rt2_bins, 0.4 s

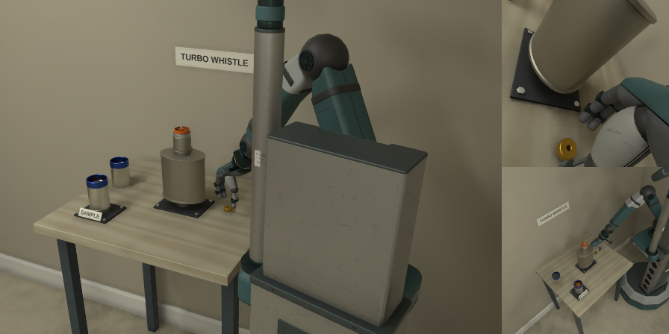R 226 497 800, 0 0 -100, 34 94 0, 52, tips 15 13 124, 21 80 126, 4 81 126. Base. Camera -764 -304 1458, 74 54 -40, 59 -80 2

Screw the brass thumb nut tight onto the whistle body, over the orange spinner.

0 127 128 111 128 128 128 154 128 131 128 128 123 128 128 123 128 128 128 128
